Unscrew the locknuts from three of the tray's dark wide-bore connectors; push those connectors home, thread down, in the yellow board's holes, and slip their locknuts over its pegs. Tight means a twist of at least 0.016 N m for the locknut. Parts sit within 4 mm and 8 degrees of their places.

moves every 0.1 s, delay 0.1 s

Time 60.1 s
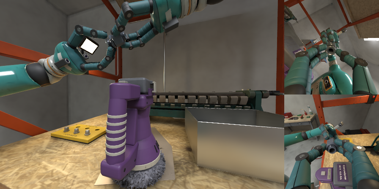C501 R485464312409535522521494598019t500481645i512515646m488519646e606455268 L475466313593467481463414465021t500519645i512480647m488482646e387510262

R501501500552481488500 L500500502447519511500t500496499m500503499
R501501500553480488500 L499500501447519511500t500495498i500506498m500503499
R500501500552480489500e499518505 L499499501448519510500t500494498m500504499e494476501
R500501501552481489500 L500501501448519510500m500503499
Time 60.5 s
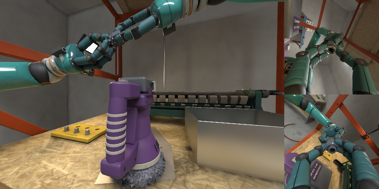C501 R485464311408534522487424564019t500481645i512515646m488519646e606463270 L475466314592468480480414547019t500519644i512481647m488484646e383500263

R501500501553481488500 L500501501448519511500t500494498i500507498m500504499
R501501501553481488500 L500502501448519512500
R501500501553480489500e496515504 L500501500447519511500
R500500501552480489500 L500501499448519511500t500493498m500502500
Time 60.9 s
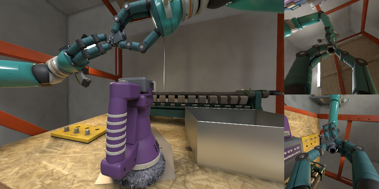C501 R486464312408533521464408485019t500480645i512515646m488519646e605471273 L475466314592466479513474596018t500519644i512481646m488485645e382491264

R500499501553481488500 L500501499447519511500
R501500502552481488500e495511504 L500502499447519511500e498483500
R500500502553480489500 L500502498447519511500
R500499502553481489500 L500501498448519511500
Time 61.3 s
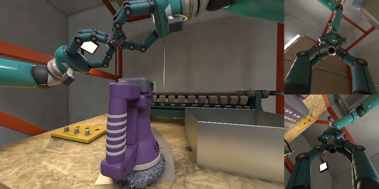C501 R486464312408533519465447422019t500481645i512515646m488519646e603477275 L475467314591465480535544583018t500519645i512482646m488485646e381484264

R500499502552481489500e495507503 L500501497448520510500
R500499502552481488500 L500501497448520510500
R500500502553481488500 L500501497447520511500
R500499502551482489500e496505502 L500500497450519511500e500483499
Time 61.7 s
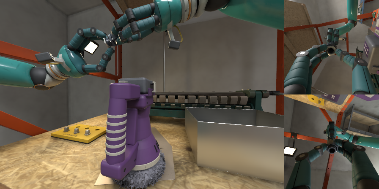C501 R486464312408534517492525404019t500481645i512515646m488519646e600481276 L475467314591463481539591513018t500519645i512482646m488485646e381478264

R500499502541485492500 L500500497460515508500
R501499501530490494500 L500499497471511506500
R501501501516495496500 L500500498484506503500
R500500500 L499500499495502501500
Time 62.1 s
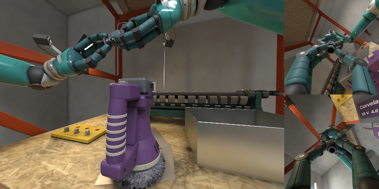C501 R486464312408535518521582447019t500480645i512515646m488519646e598484277 L475468313592464482519578440018t500518644i512481647m488484646e381473263

R499500500501500500500 L497502501t500497499i500505498m500502499
L496502501
L494503501
L492503501m500501500
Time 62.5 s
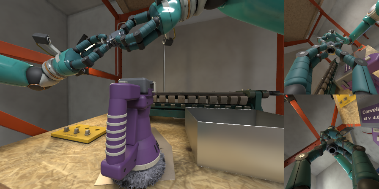C501 R486464313408536518523584451020t500480645i512515646m488519646e598484277 L474468313592464482517575436018t500518645i512481646m488484646e380473263

L495502501
hold
L500500500
hold
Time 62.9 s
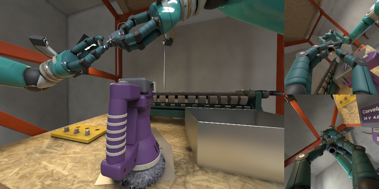C501 R486464313408536518523584451020t500480645i512515646m488519646e598484277 L472469314592464482517575436019t500519645i512481646m488484646e380473262

R501500500499500500500 L499500500501500501500
R504500501495502500500 L497501497505499503500
R508501503490504499500 L494502494511497505500
R515501504482507498500 L488503488521495509500
R520502506474511497500e511485494 L484504483531494513500
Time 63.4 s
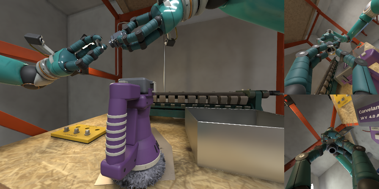C501 R487464313409538518522580444020t500480645i512515646m488519646e599483277 L471470312593470482515581443019t500519645i512481646m488484646e378472260

R526503508468515497500e513481493 L479506479540496517500
R529504509465519496500e512482492 L477508477544499520500t500494498i500506499m500503499
R531504510463521496500e510481492 L476508476546503520500t500495498i500505499m500502499
R531502509464522496500 L477506475546508520500t500494498
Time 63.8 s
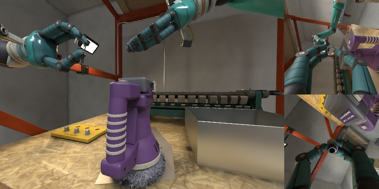C501 R499466317415550517508544411019t500480645i512515646m488519646e604475274 L462473304598504480495600497019t500519645i512481646m488484646e371463249

R532505510464525495500 L478508476543512520500t500494498i500507498m500503499
R533503511464527495500 L479507478539514519500
R533504511465529495500 L482506481533515517500t500493498i500508498m500504499
R534505511464532494500e502478493 L485505483528516516500
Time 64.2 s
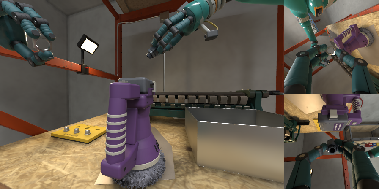C501 R513467321425565515473492404019t500480645i512515646m488519646e607467271 L452477293588545483474575561018t500518644i512481647m488485646e368456237

R535504511465535493500 L487505485523516514500
R537504512466538493500 L488504486520516513500t500496499i500506499m500501500
R537506512468539493500 L489505487518515512500
R537505513470541492500 L490504487517516512500i500506498
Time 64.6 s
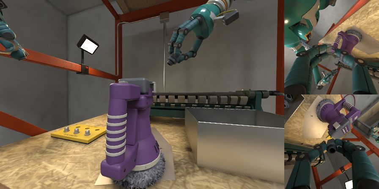C501 R529470326440579512429454446019t500480645i512515646m488519646e608459268 L446481286571568486480540589018t500518645i512481647m488485646e367454231

R537504512472543491500e494482498 L489504486516517512500
R536505512475544491500e493483499 L489504487515518512500
R536505512477545491500e492486500 L489504487514518512500
R536505512479546490500e490488502 L490504487513519512500
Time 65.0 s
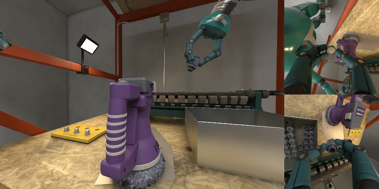C501 R544472331455589509412455512019t500480645i512515646m488519646e605452267 L441483281557582489496516599018t500518645i512481647m488484646e366452228

R537505512482547490500e489488504 L490505487511520513500
R537505512484548489500 L490505487511520514500
R536505511487548489500 L490504487510520513500
R536507511489548488500 L489505486508521513500
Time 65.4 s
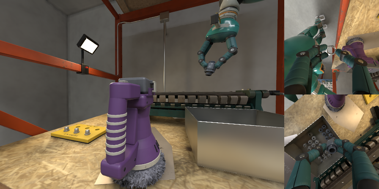C501 R563474337477597505447483583019t500480645i512515646m488519646e600447269 L435485275534594493528497596018t500518645i512481647m488484646e366451226

R532505511492543489500 L491504488506519512500
R527504509495537490500 L493504491505516510500
R519503507498527492500 L495503493503511508500
R512501504499517495500 L496502495501507505500
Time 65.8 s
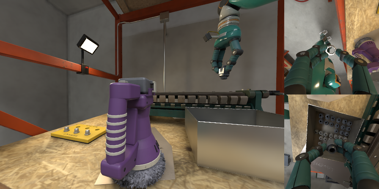C501 R578477341495600501510500600019t500480645i512515646m488519646e594446272 L431488270515599497555494583018t500518645i512481647m488484646e366450226

R506501502 L498501497500504502500
R502500501500502499500
R500500500
hold
